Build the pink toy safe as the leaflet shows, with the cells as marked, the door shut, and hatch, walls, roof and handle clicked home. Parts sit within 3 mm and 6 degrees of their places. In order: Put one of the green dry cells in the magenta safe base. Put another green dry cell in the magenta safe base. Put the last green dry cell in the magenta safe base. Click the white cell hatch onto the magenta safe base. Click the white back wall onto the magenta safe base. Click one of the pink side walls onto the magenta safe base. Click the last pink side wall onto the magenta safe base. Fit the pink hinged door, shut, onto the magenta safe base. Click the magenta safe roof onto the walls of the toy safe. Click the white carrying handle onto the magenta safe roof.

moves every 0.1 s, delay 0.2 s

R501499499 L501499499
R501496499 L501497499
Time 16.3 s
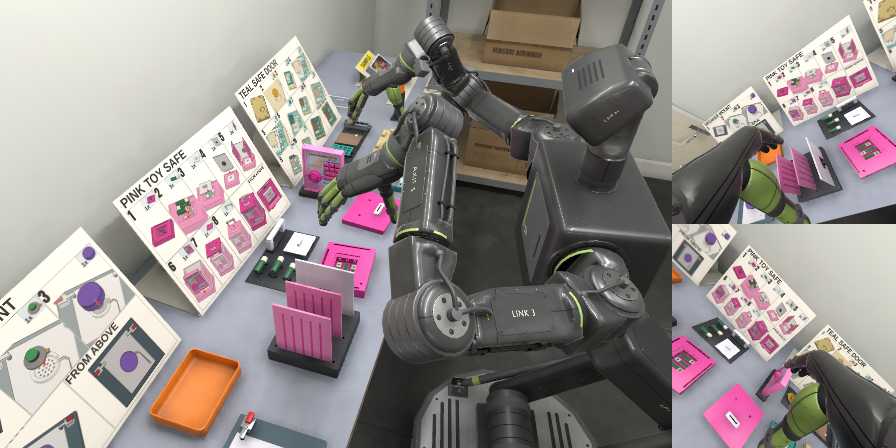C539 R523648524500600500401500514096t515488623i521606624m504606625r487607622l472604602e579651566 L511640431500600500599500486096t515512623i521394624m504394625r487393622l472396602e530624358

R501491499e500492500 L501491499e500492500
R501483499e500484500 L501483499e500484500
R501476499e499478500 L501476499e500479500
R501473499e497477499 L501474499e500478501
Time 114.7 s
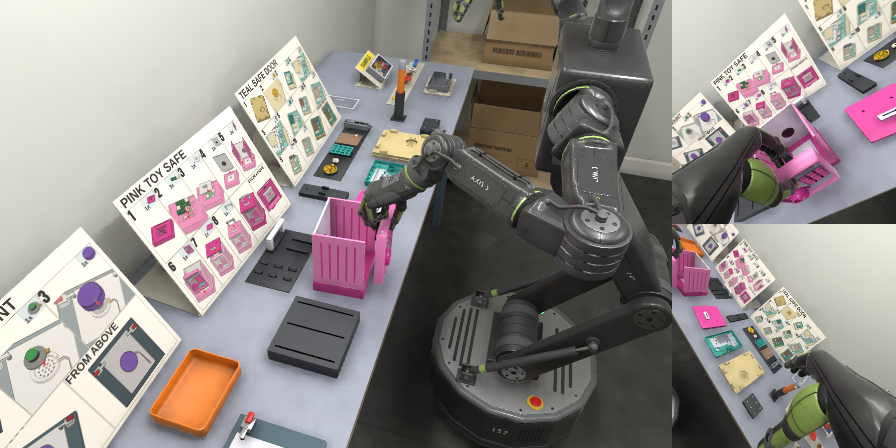C539 R595622620500600501400500492096t515488623i521606624m504606625r487607622l472604602e666621658 L524674466500600500597500477018t515469625i524437625m506437625r490459559l479459553e595628399

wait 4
L499499501
L499499502
hold
hold
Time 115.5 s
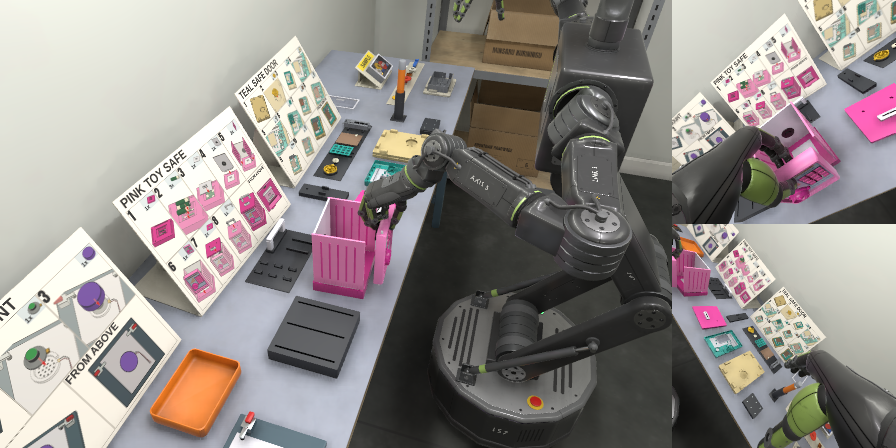C539 R595622620500600501400500492096t515488623i521606624m504606625r487607622l472604602e666621658 L524674466500600500597500477018t515469625i524437625m506437625r490459559l479459553e594628399

hold
L496500501501500500500
L490501503
L484502505501500499500
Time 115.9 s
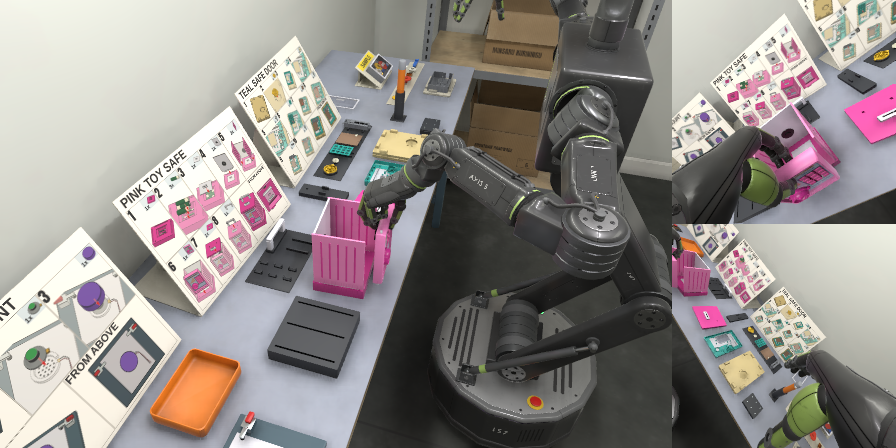C539 R595622620500600501400500492096t515488623i521606624m504606625r487607622l472604602e666621658 L524674466500600500597500477018t515469625i524437625m506437625r490459559l479459553e594627399

L481502506
L483501506501499499500
L488501504
L494500502501500500500
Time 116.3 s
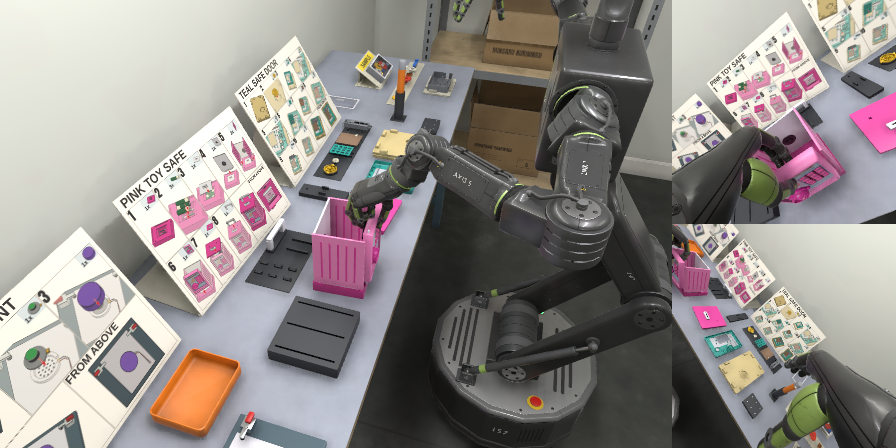C539 R595622620500600501400500492096t515488623i521606624m504606625r487607622l472604602e666621658 L517675468501600501597499477018t515469625i524437625m506437625r490459559l479459553e588625401

hold
hold
hold
Lt501492498m500503500r500499499
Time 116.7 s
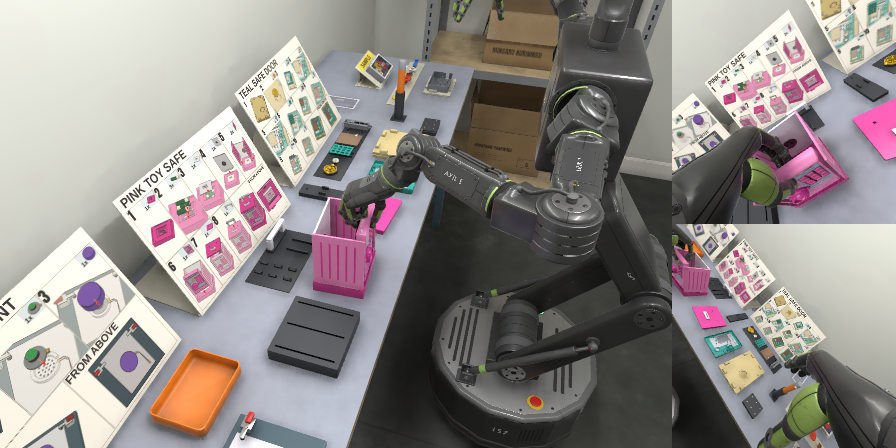C539 R595622620500600501400500492096t515488623i521606624m504606625r487607622l472604602e666621658 L514675469502600503597499478018t515469625i524437625m506437625r490459559l479459553e585623403

hold
hold
hold
hold
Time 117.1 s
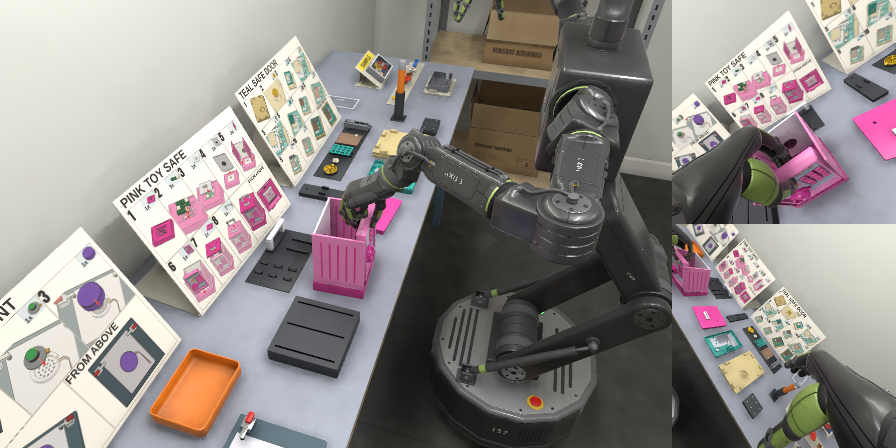C539 R595622620500600501400500492096t515488623i521606624m504606625r487607622l472604602e666621658 L514675469502600503597499478018t516469625i524437625m507437626r490458558l479459553e585623402

hold
L501499501499500502500
L502500501498501503500
L502502500
L500504499
L499504499
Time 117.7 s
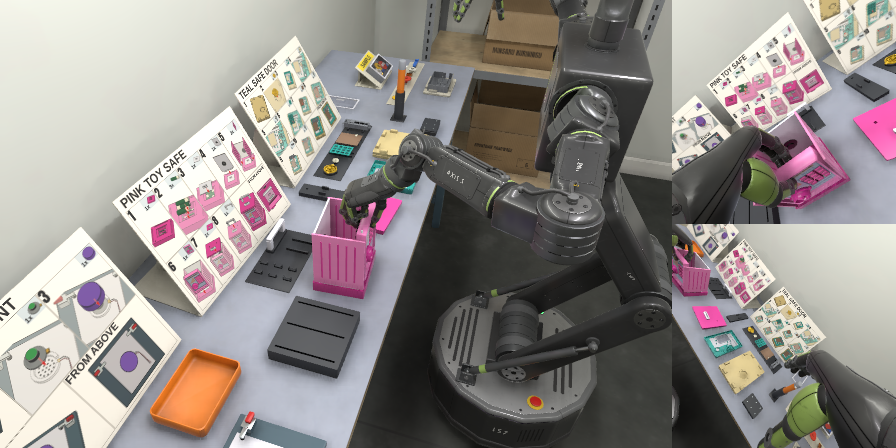C539 R595622620500600501400500492096t515488623i521606624m504606625r487607622l472604602e666621658 L514676469499600501597501477018t516469625i524437625m507437626r490458558l479459553e585623402

L500504499
L500503499
L501503499
hold
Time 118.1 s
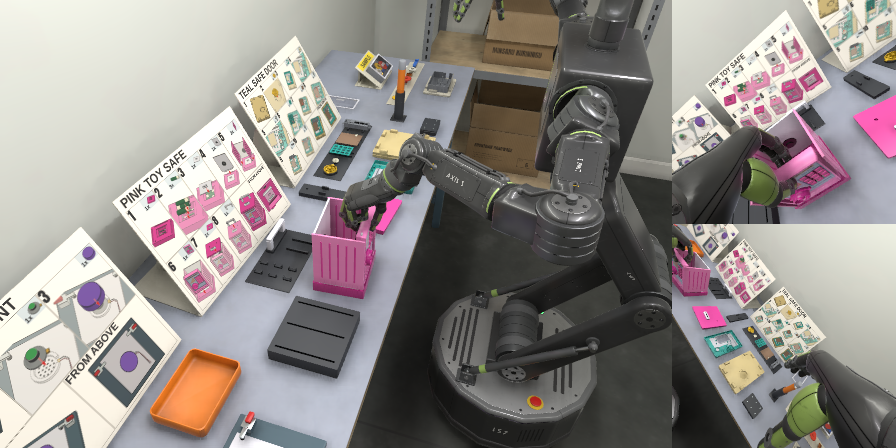C539 R595622620500600501400500492096t515488623i521606624m504606625r487607622l472604602e666621658 L514678469499600501597501477018t516469625i524437625m507437626r490458558l479459553e585623402

L501500500
Lt501493498m499504498
hold
L500500500t501495499i500503500m500503499
Lt500498500i500501500m500501500
L500499500t500501500i500499500m501499500
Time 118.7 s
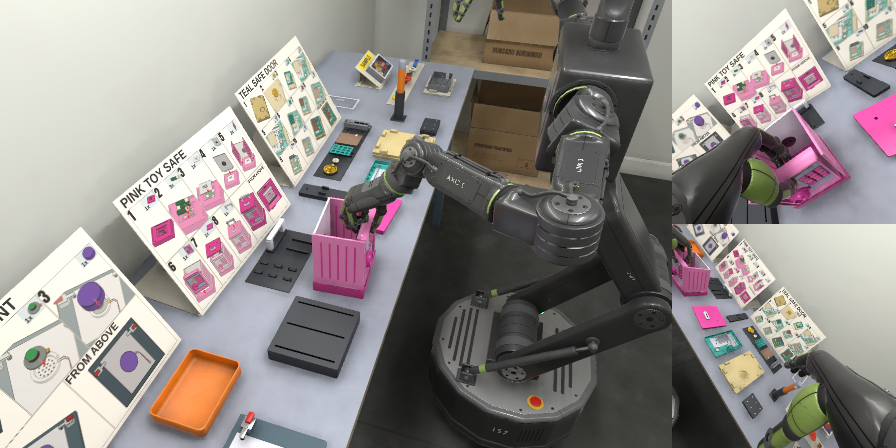C539 R595622620500600501400500492096t515488623i521606624m504606625r487607622l472604602e666621658 L514679469499600501597501477018t516469625i524437625m506437626r490458558l479459553e586624402

Lt500503500i500496500m500496500
Lt500505500i500495500m500494500
Lt500510500i500491500m500491500r500500502l500502502
Lt500507500i500494500l500501504
Lr500501506
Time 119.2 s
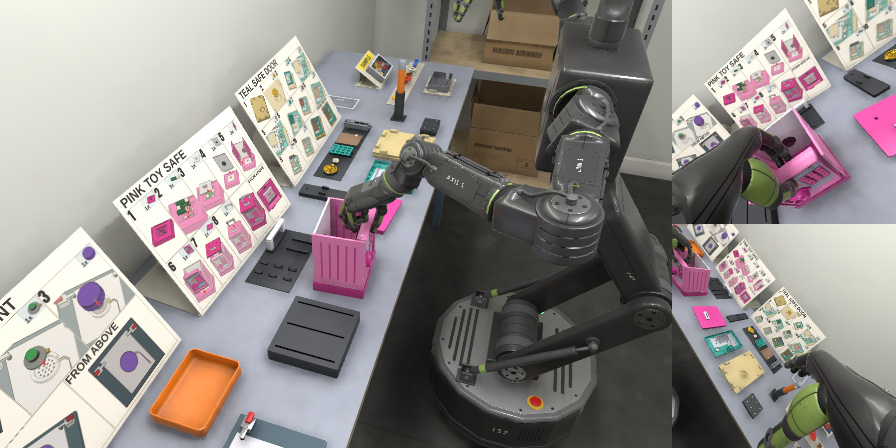C539 R595622620500600501400500492096t515488623i521606624m504606625r487607622l472604602e666621658 L514679469499600501597501477025t515473625i524433626m506433626r490458558l479459553e586624402

L501498500l500500503
L501493500m500501500r500501505
L500488500r500500502l500500502
L500482500r500500502
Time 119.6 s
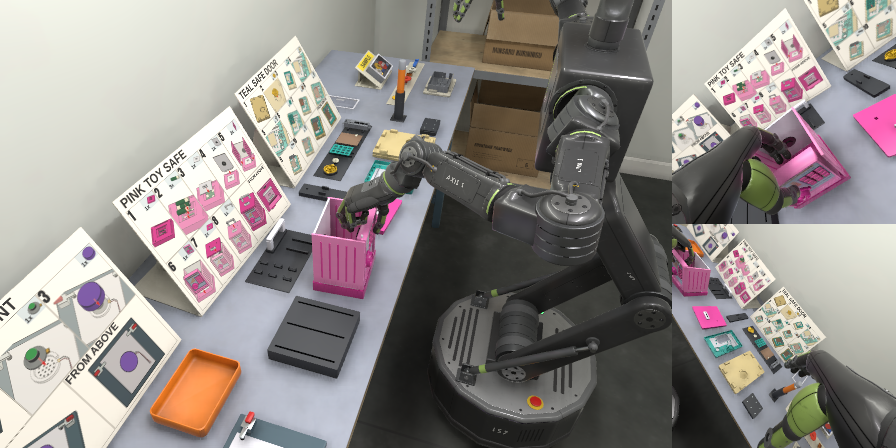C539 R595622620500600501400500492096t515488623i521606624m504606625r487607622l472604602e666621658 L514678469499600501597501477038t515479625i524427626m507426626r490459563l478460557e586624402

L500478503
L502475514500501500500l501501501
L504476527500503500500e482484510
L506485542500504500500e471478516
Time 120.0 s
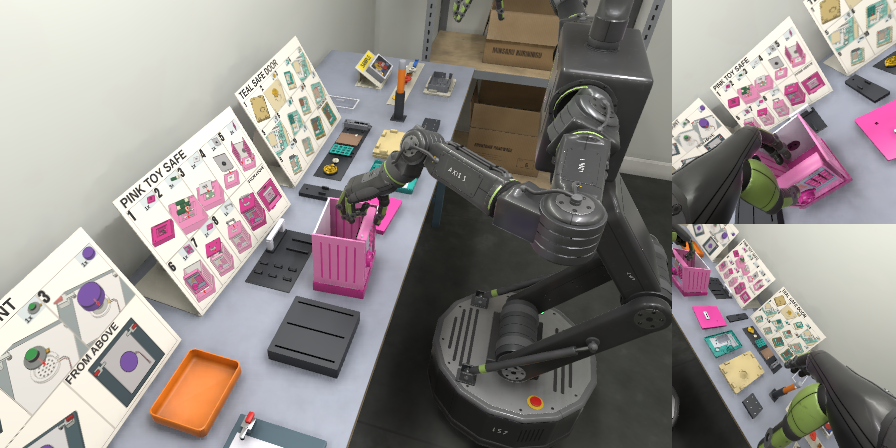C539 R595622620500600501400500492096t515488623i521606624m504606625r487607622l472604602e666621658 L514671469499600501597501477037t515480625i524427626m507427626r490459566l478460559e586623402

L508497552499505500500e463475523
L509509554499506499500e460478530
L508516553500506499500
L508524550500505500500
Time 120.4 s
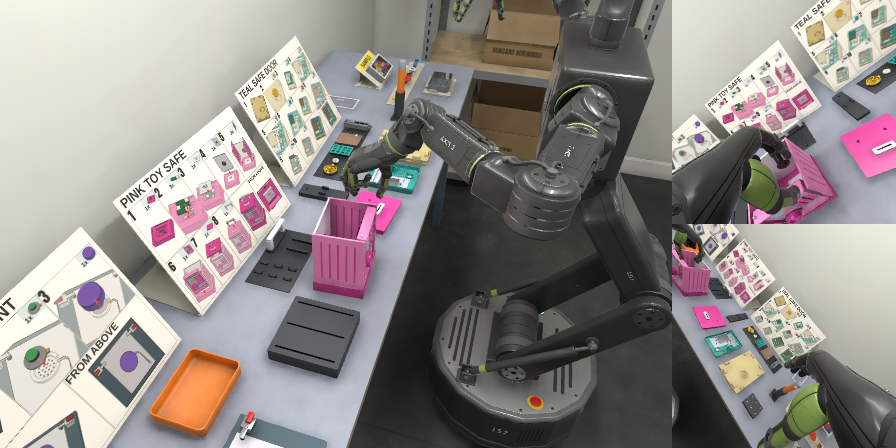C539 R595622620500600501400500492096t515488623i521606624m504606625r487607622l472604602e667620657 L516665486499600500596501471037t515480625i524427626m507428626r490459566l479461560e574615409

L508529546500505500500
L507536540501504500500
L506541534501503500500e472510537
L505542523500503500500
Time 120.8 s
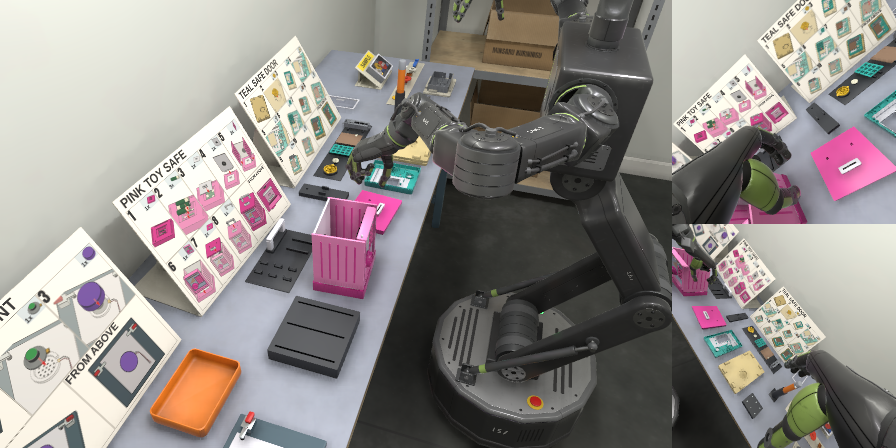C539 R595622621500600501400500492096t515488623i521606624m504606625r487607622l472604602e667620657 L519675508500600499593500464037t515480625i524427626m507428626r490459566l479461560e556610425

L503538513
L502529504
L501518500
L501508499
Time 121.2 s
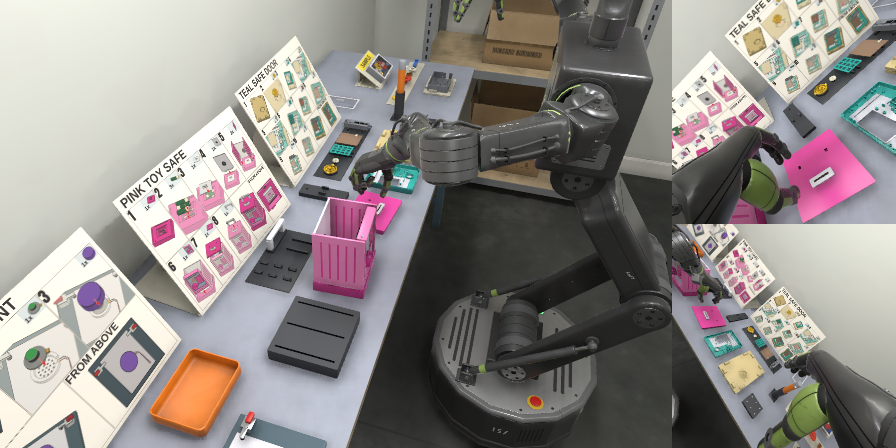C539 R595622621500600500400500492096t515488623i521606624m504606625r487607622l472604602e667620657 L521693520501600499592499460037t515480625i524427626m507428626r490459566l479461560e546617438

hold
L500499499
hold
hold
hold
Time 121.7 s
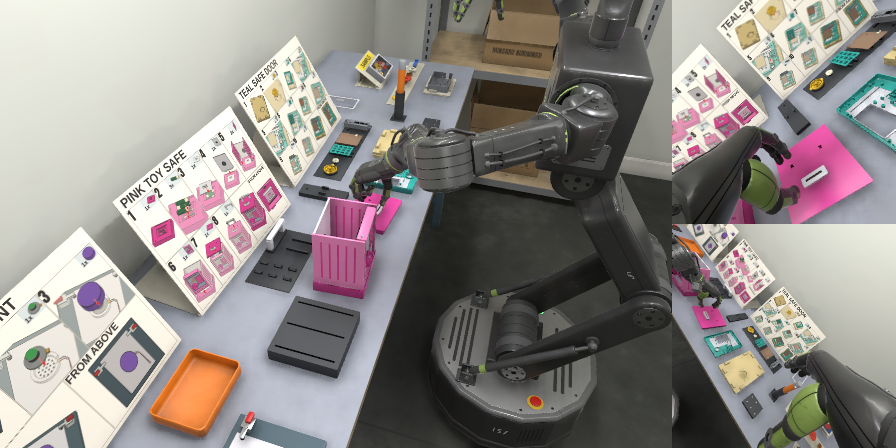C539 R595622621500600500400500492096t515488623i521606624m504606625r487607622l472604602e667620657 L521698520500600500592500460037t515480625i524427626m507428626r490459566l479461560e546620439

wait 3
L501499498
hold
hold
L501499499
hold
L502499500t500493500i500507500m500506500
L505503503
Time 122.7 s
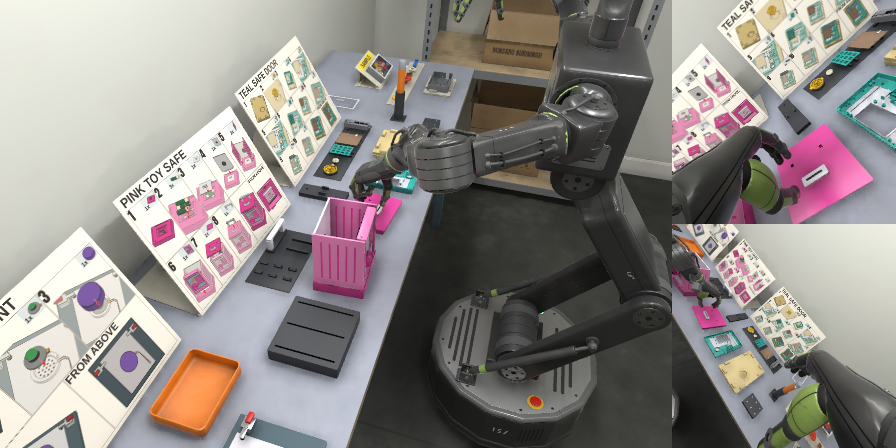C539 R595622621500600500400500492096t515488623i521606624m504606625r487607622l472604602e667620657 L521698520500600500592500460037t515480625i524427626m507428626r490459566l479461560e546620439

L509508507t500497499i500503499m500503499
L512515510t500494499i499504499m500504499r500500499l500500499
L513519511501500501500t499498500i500501500m500501500l500500501e493512516
L509519507l500500501
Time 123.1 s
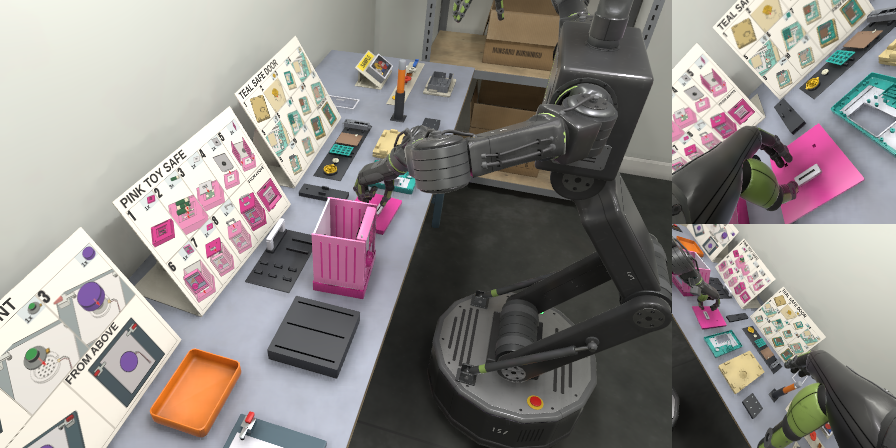C539 R595622620500600500400500492096t515488623i521606624m504606625r487607622l472604602e667620657 L523701522500600500592500460026t516474624i524433625m507433625r490459566l479461560e545621441

L504514502t500501500
L501508499
Ll500500499
hold
